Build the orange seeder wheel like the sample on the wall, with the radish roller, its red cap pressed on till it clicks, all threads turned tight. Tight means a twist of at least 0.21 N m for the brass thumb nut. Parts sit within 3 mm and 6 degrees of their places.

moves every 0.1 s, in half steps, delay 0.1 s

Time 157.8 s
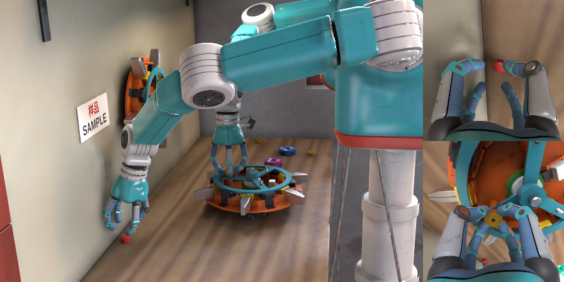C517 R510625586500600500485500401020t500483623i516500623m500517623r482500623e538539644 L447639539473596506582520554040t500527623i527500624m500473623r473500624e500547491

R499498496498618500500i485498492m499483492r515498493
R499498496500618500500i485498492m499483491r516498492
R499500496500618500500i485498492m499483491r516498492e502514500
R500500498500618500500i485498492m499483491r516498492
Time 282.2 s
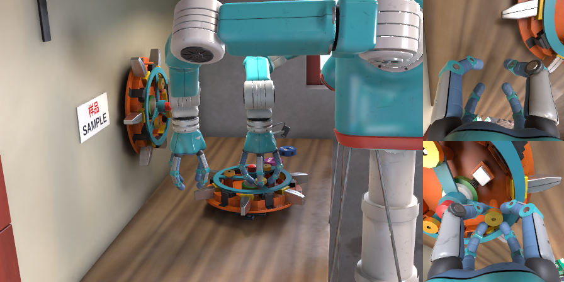C517 R529626569500600500497500400032t500477623i523500623m500523623r477500623e541557639 L486618550500600500562500578045t500529623i529500623m500471623r471500623e498527490

R502498500500380502500
R504498499500382500500
R502498500500382500500
R502498500500380500500
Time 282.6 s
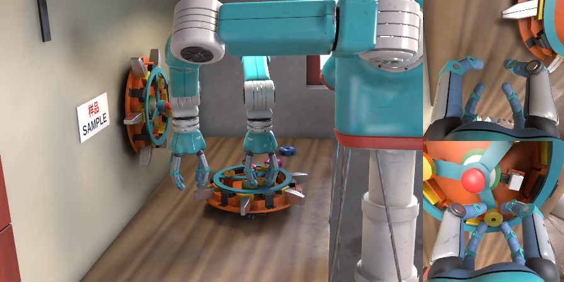C517 R529626569500600500576500435032t500477623i523500623m500523623r477500623e538550637 L486618550500600500562500578045t500529623i529500623m500471623r471500623e498527490

R502496500500380502500
R502496500500382502500
R502498501500382500500
R502498501500382500500
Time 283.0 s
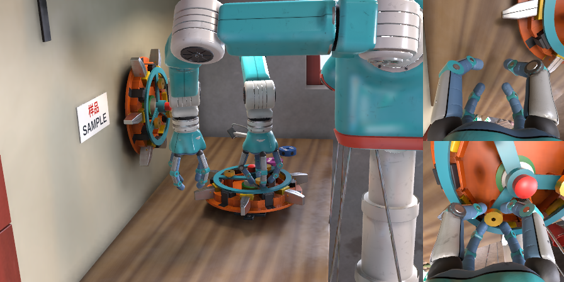C517 R529626569500600500598500517032t500477623i523500623m500523623r477500623e535544634 L486618550500600500562500578045t500529623i529500623m500471623r471500623e498527490

R500496500500380500500t500502500i497500500m500497500r503500500
R502496500500380500500t500504500i496500500m500496500r504500500
R502498500498386500500i496500500m500496500r504500500
R502498500498422500500t500504500i496500500m500495500r504500500
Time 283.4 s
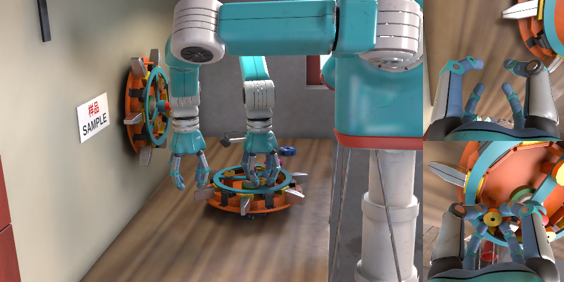C517 R529626569500600501549500587028t500479623i521500623m500521623r479500623e534538632 L486618550500600500562500578045t500529623i529500623m500471623r471500623e498527490

R502498501500464500500t500500501i496500500m500495500r505500500
Ri499500500m500499500r501500500
Rt500505498i494500497m500494497r506500497
R502498500t500510495i488500494m500489494r512500494
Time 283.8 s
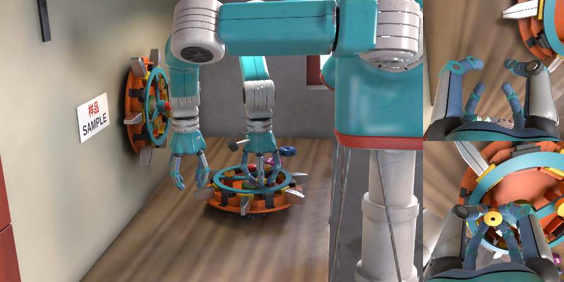C517 R529626569500600500514500599025t500480624i519500624m500518624r481500624e533536631 L486618550500600500562500578045t500529623i529500623m500471623r471500623e498527490

Rt500513494i484500492m500485492r517500492
R502496500500504500500r516500492
R502496500500544500500
R502496500500590500500
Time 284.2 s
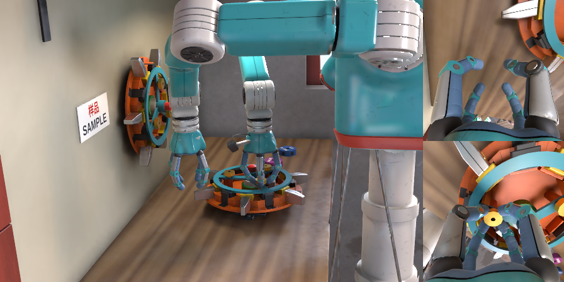C517 R529626569500600500516500599021t500482623i518500622m500517622r483500623e533536631 L486618550500600500562500578045t500529623i529500623m500471623r471500623e498527490

R502496500500612500500
R502496500500616500500e506522509
R500496500500618500500
R500496500502618500500
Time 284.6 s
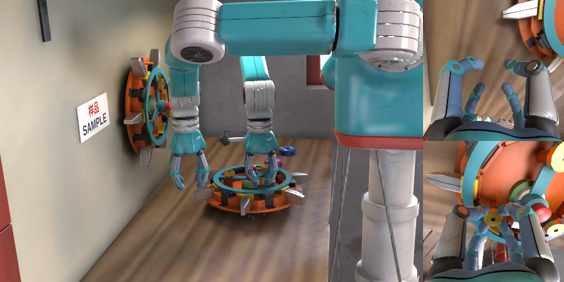C517 R529626569500600500579500562021t500482623i517500622m500517622r483500623e534541633 L486618550500600500562500578045t500529623i529500623m500471623r471500623e498527490

R500496500502620500500
R500496500500620500500
R500496500500618500500e509524510
R500496500500618500500
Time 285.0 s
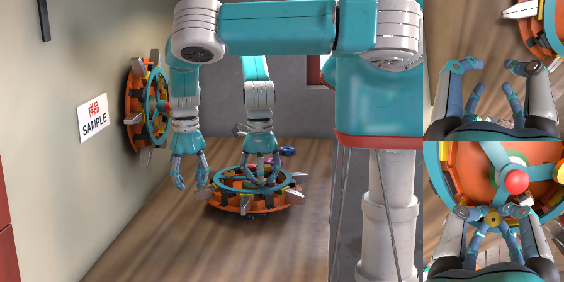C517 R529626569500600500598500478021t500482623i517500622m500517622r483500623e537547636 L486618550500600500562500578045t500529623i529500623m500471623r471500623e498527491

R500496500500618500500
R502496500500618500500
R502496500500618500500
R502496500500618498500e512528505
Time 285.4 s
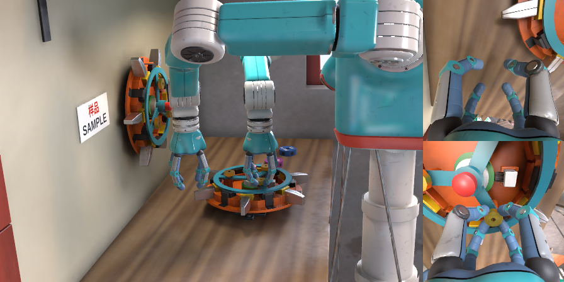C517 R529626569500600500546500411021t500482623i517500622m500517622r483500623e539553638 L486618550500600500562500578045t500529623i529500623m500471623r471500623e498527490

R502496500500618498500
R501496498500618500500t500509495i488499494m500488494r513499493
R501496498500618500500t500508496i489499495m500490495r511499495
R501496498500618500500t500507496i490499495m500491496r510499495
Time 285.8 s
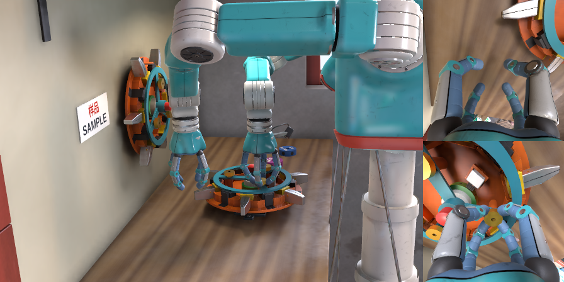C517 R529626569500600500451500413021t500482623i517500622m500517622r483500623e543563639 L486618550500600500562500578045t500529623i529500623m500471623r471500623e498527490

R501496498500620500500i490499495r510499495
R501496498498620500500i490499495r510499495
R501494498498618500500t500509496i489499495m500490495r512499494e522536499
R501494498498618499500t500510495i487499494m500488494r514499493
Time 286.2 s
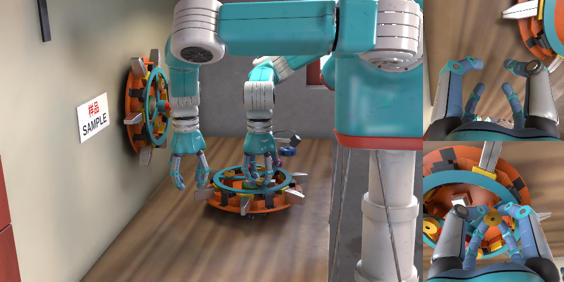C517 R529626569500600500404500472022t500482623i517500622m500517622r482500623e547570639 L486618550500600500562500578045t500529623i529500623m500471623r471500623e498527490

R501494496500618498500t500511495i486499494m500487494r515499493
R501494496500618500500i486499493m500486493r516499492
R501494496500618500500i486499493r516499492e525540486
R501494496498614500500t500509496i489499495m500489495r513499494
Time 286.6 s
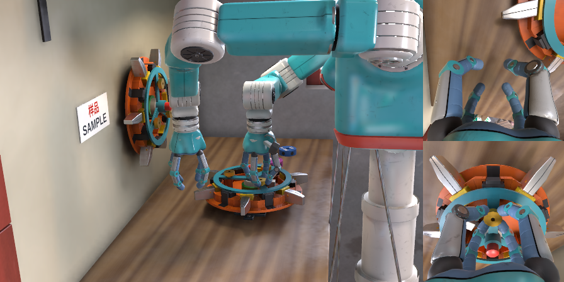C517 R529627569501600500417500556021t500482622i517500622m500517622r482500623e553578637 L486618550500600500562500578045t500529623i529500623m500471623r471500623e498527490

R499494496498578500500t500503498i496500498m500496498r505500498
Rt500499500i501500500m500501500r499500500
R501494496500466502500t500498500i502500500m500502500r498500500
R501496496500412502500t500497500i503500500m500502500r498500500
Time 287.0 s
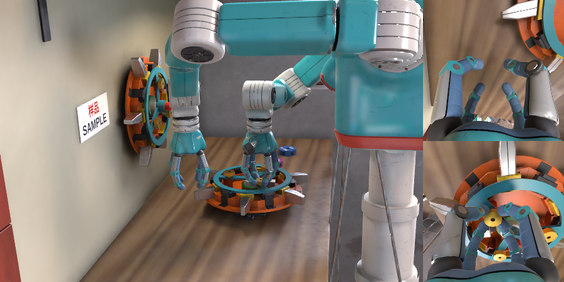C517 R529626569500600500458500591024t500481622i518500623m500519623r480500623e556583635 L486618550500600500562500578045t500529623i529500623m500471623r471500623e498527490

R501496498500384502500t500497500i503500500
R502498501500380502500t500499500m500500499r500500499
R502498501500380500500
R502498500502382500500i502500500m500502500e469450508
